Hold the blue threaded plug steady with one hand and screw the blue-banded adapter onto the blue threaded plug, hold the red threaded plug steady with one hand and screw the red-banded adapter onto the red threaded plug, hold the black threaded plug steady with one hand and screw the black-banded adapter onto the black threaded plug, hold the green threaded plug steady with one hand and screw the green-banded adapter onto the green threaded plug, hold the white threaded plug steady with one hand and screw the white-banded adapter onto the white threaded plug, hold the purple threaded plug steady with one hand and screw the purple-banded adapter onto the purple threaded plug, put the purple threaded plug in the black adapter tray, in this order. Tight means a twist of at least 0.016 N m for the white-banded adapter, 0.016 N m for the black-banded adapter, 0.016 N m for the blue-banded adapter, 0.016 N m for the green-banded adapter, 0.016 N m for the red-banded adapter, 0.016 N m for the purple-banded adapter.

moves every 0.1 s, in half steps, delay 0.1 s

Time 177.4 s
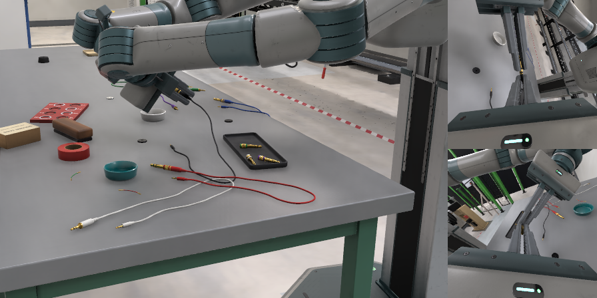C518 R476567555574537445438569463008e484534655 L481570553535546581556420521008e542526488

R504498505605554421500
R504498505605554421500
R504498505606552419500
R505498503606552419500e496472488
R505498503606552419500
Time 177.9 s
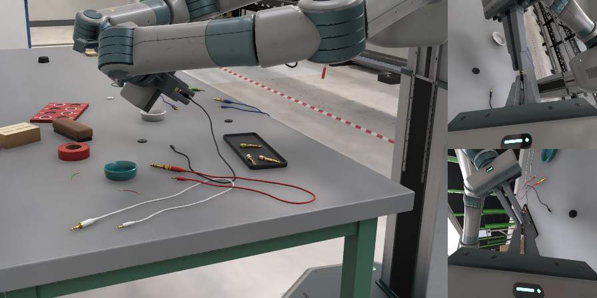C518 R476567555575537445490588546008e483531655 L481570553535546581556420521008e542526488

R505496503605554421500
R504496505605554421500
R504496505605552421500
R504496505606552419500
R505496503606552419500
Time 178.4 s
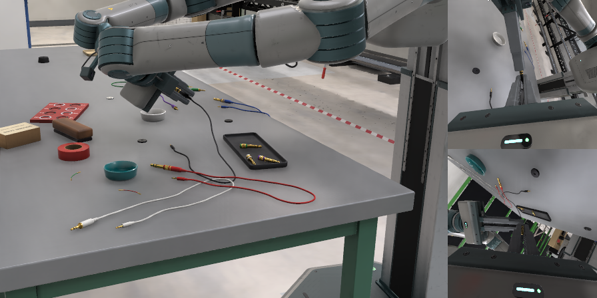C518 R475567555574537445547530583008e481527656 L481570553535546581556420521008e542526488

R505496503606552419500
R505496503605552421500
R505496503605554421500
R505496503606554419500
R505496503606554419500
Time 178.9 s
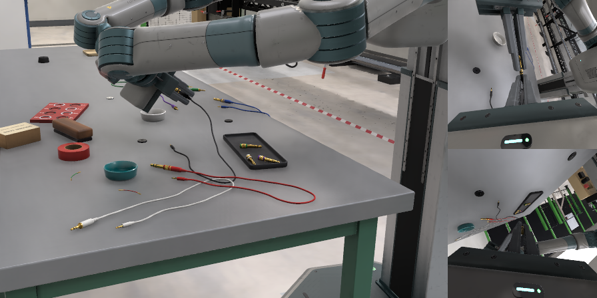C518 R476567555574538445563432538008e480521656 L481570552535546582556420521008e542526488

R503496502606552419500
R503496502600550425500
R503496502571536447500
hold
hold
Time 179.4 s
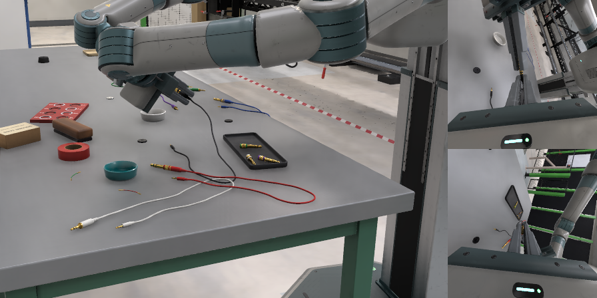C518 R476567555574538445525408471008e480517655 L481570552535546582556420521008e542526488

R502498504
R502498504500500500500
hold
R503498502481490514506
R503498502450474539500
R503498502418458563500
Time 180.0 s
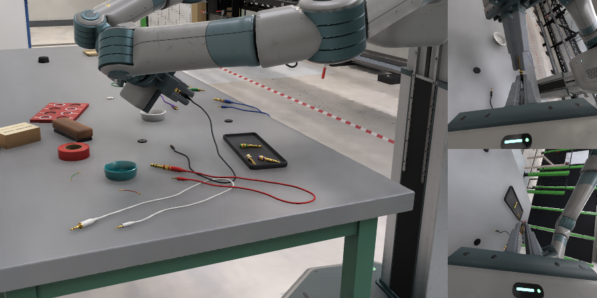C518 R476567555575537445532407480014e480518654 L481570552535546581556420522008e542526488

R504498505402450576500
R504498505395446579500
R502498504395446579500
R501498503394446581500
R503498502394446581500
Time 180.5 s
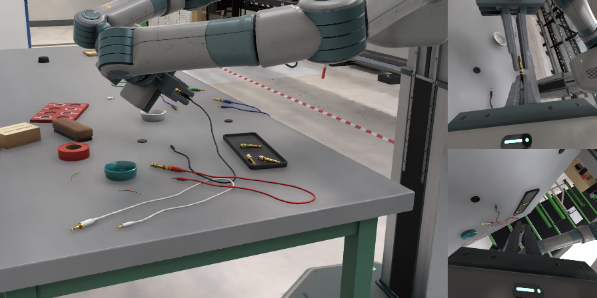C518 R476567555575537445566452558014e481523655 L481570552535546581556420522008e542525488

R503498502394446581500
R504498505395446579500
R502498504395448579500
R502498504394448581500
R503498502394446581500e507512490
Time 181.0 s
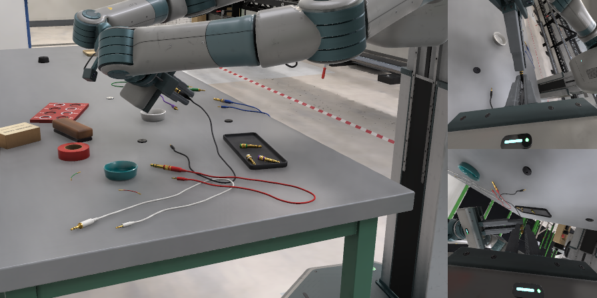C518 R476567555575538445543536583014e482527655 L481570552535546581556420522008e542525488

R503498502394446581500
R503496502394446581500
R503498502394446581500
R502498504394446581500
R502498504394446581500
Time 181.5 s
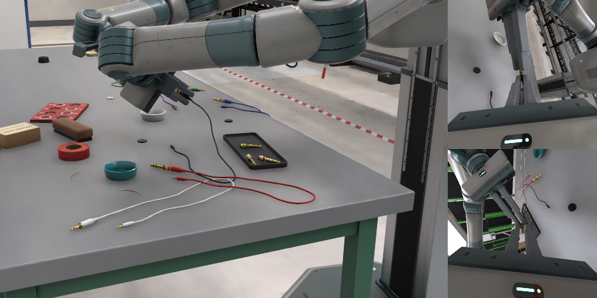C518 R476567555574538445471592524014e483531656 L481570552535546581556420522008e542526488

R502498504395446579500
R503498502395446579500
R503498502395446579500
R503496502394446581500
R505498503394446581500
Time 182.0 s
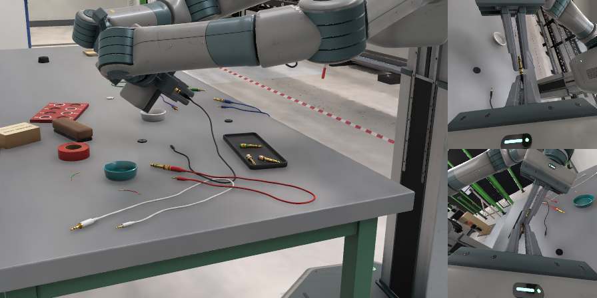C518 R476567555575538445434556450014e484534655 L481570552535546581556420522008e542526488

R505496503394446581500
R503496502413456567500
R503498502446472541500
R502498504476488518500
R502498504
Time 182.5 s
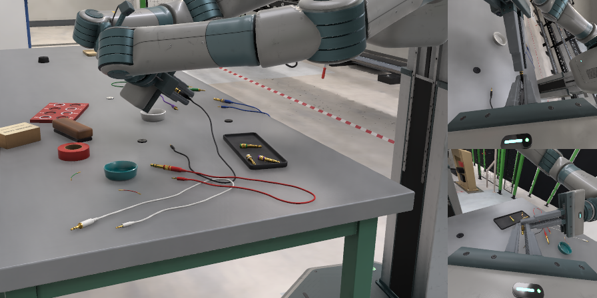C518 R476567555574538445447484417014e485537654 L481570552535546581556420522008e542526488

hold
hold
R503498502500500500494
hold
hold
hold
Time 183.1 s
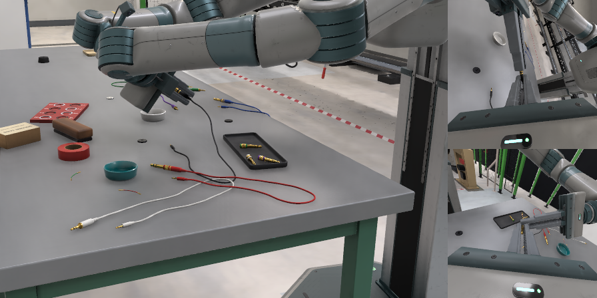C518 R476567555574538445447482417008e485537654 L481570552535546581556420522008e542526488

R502498504505504496500
R502498504534518474500
R504498505568534449500
R504498505592546429500
R504496505602552421500
R502498504605554421500
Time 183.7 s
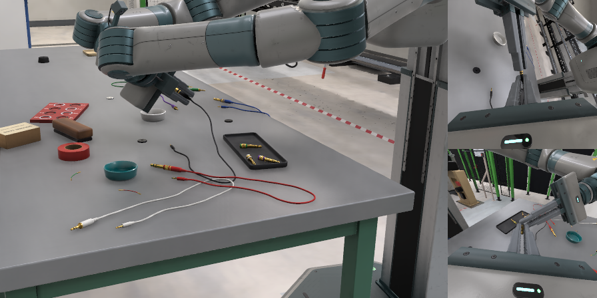C518 R476567555574538445434529431008e485536655 L481570552535546581556420522008e542526488

R502498504606554419500
R503498502606554419500
R505498503606554419500
R505496503605554421500
R504496505605552421500
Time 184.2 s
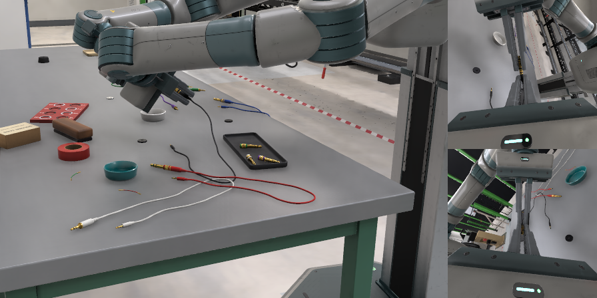C518 R476567555574538445458591505008e483533656 L481570552535546581556420521008e542526488

R504496505605552421500
R504498505606554419500
R505498503606554419500e494474491
R504496505606554419500
R504496505605552421500
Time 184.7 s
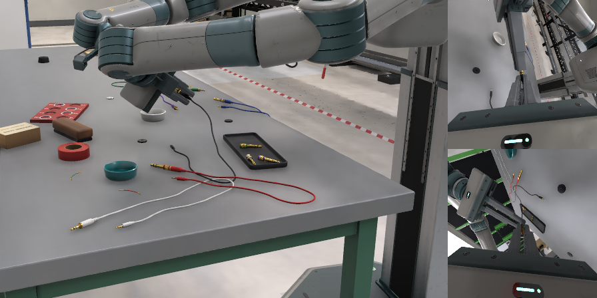C518 R476567555574538445524562574008e482528656 L481570552535546581556420521008e542526488

R504496505605552421500
R505496503605552421500
R503496502606554419500
R503496502606554419500
R505496503606554419500
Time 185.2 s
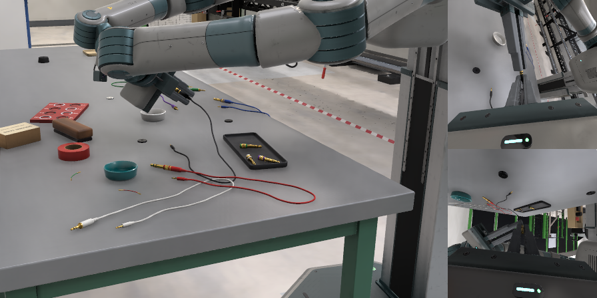C518 R476567555574538445564482574008e481524656 L481570552535546581556420521008e542526488

R504496505605552421500
R504496505605552421500
R502498504605554421500
R503496502600552425500
R502496504572536445500
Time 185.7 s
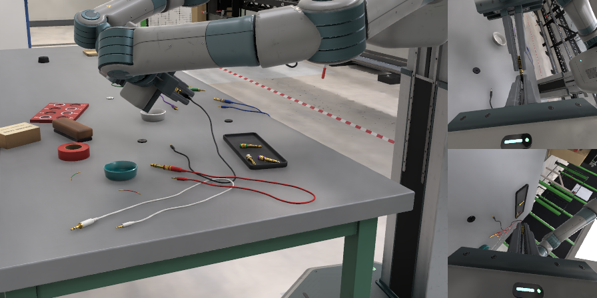C518 R476567555574538445543410496008e480518655 L481570552535546581556420521008e542526488

hold
R502498504512506489500
hold
hold
R504496505
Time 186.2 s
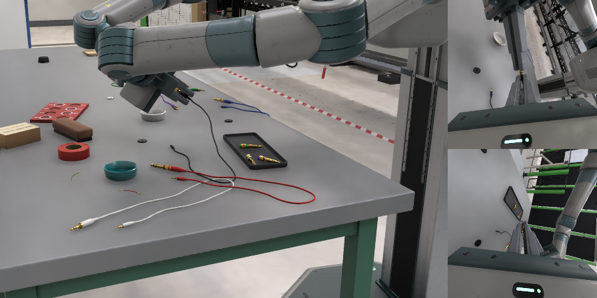C518 R476567555575537445524408469008e480517654 L481570552535546582556420522008e542526488

hold
hold
hold
R502498504465482527506
R502498504431464553500
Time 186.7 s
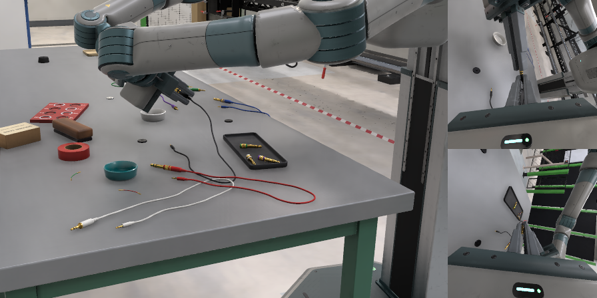C518 R476567555574538445524408470011e480517655 L481570552535546581556420521008e542526488

R503498502404450573500
R503498502398448579500
R503498502395446579500
R504498505394446581500
R502498504394446581500
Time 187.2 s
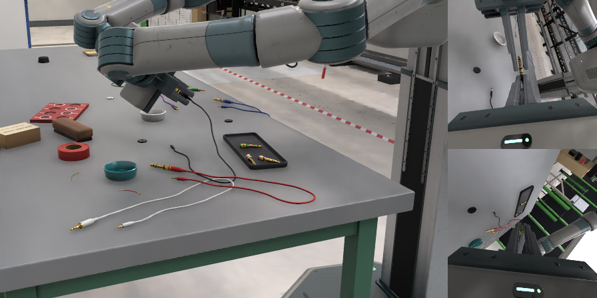C518 R476567555575538445564437544014e481522655 L481570552535546581556420522008e542526488

R505498503394446581500
R503496502394446581500
R503498502394446581500
R502498504394446581500
R502498504394446581500
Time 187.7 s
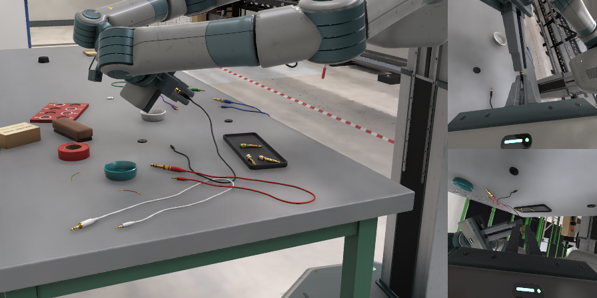C518 R476567555575538445552518583014e481526656 L481570552535546581556420522008e542526488

R503498502395446579500
R503496502395446579500e509514487
R503498502395446579500
R503498502394446581500
R503498502394446581500
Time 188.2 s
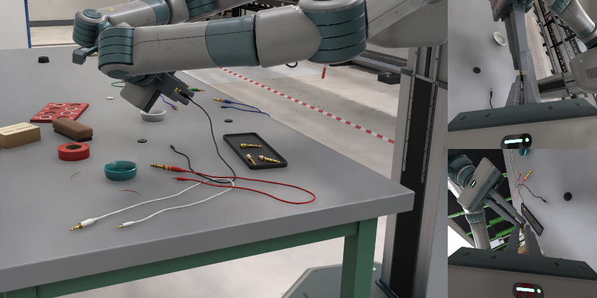C518 R476567555575538445484590541014e483531655 L481570552535546581556420522008e542525488

R503498502394446581500
R502498504394446581500
R502498504394446581500
R502496504395446579500
R503498502395446579500
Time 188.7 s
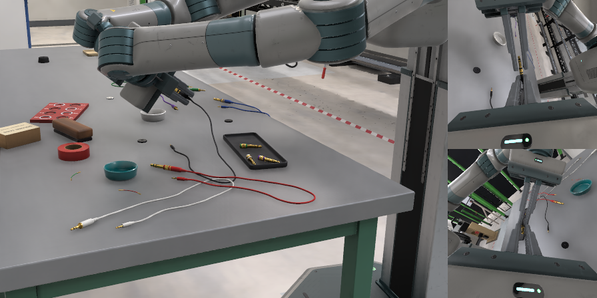C518 R476567555574538445438570465014e484534655 L481570552535546581556420522008e542526488

R503496502395446579500
R503498502399448577500
R505498503428464555500
R503498502461480530500
hold
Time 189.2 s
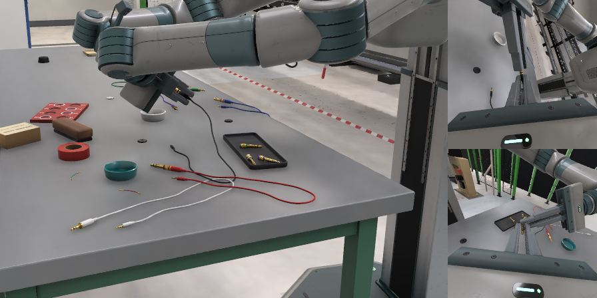C518 R476567555574538445444489418014e485538654 L481570552535546581556420522008e542526488

R502496504
hold
hold
R502498504500500500494
hold
